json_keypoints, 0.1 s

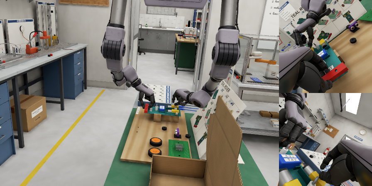R 242 -68 108, 54 31 -79, 68 40 62, 0, tips 15 37 124, 21 56 125, 5 43 74, -11 40 66, -27 38 59. L 202 95 79, 0 -6 -100, 1 100 -6, 13, tips 14 -33 124, 22 -61 125, 5 -61 125, -12 -43 55, -28 -40 50. Base. Camera -1119 29 597, 95 8 -31, 10 -99 6
{"right": {"points": [178.1, -105.5, 201.7, 235.7, -72.2, 101.3, 249.3, -64.3, 113.7], "thumb": [15.2, 37.1, 124.2], "index": [21.2, 55.8, 125.2], "middle": [5.0, 43.1, 73.8], "ring": [-11.3, 40.3, 65.8], "little": [-27.0, 37.6, 59.4]}, "left": {"points": [202.5, 102.7, 199.2, 202.3, 111.9, 78.4, 201.9, 78.5, 80.5], "thumb": [14.5, -32.5, 124.0], "index": [21.7, -61.2, 125.2], "middle": [5.0, -60.8, 125.2], "ring": [-11.8, -42.6, 55.4], "little": [-27.7, -40.0, 50.4]}, "base": [0.0, 0.0, 0.000]}

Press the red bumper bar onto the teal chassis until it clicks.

{"right": {"points": [177.4, -105.6, 199.5, 231.8, -74.5, 96.2, 251.1, -63.1, 113.7], "thumb": [13.2, 26.1, 126.1], "index": [21.7, 55.8, 125.2], "middle": [5.0, 43.1, 74.0], "ring": [-11.4, 40.5, 65.8], "little": [-27.0, 37.6, 59.5]}, "left": {"points": [201.8, 103.2, 199.5, 201.5, 113.3, 78.6, 201.1, 77.8, 80.8], "thumb": [14.4, -31.4, 123.1], "index": [21.8, -63.4, 125.4], "middle": [5.0, -61.3, 125.0], "ring": [-11.6, -42.6, 55.3], "little": [-27.4, -39.6, 50.7]}, "base": [0.1, 0.1, 0.000]}
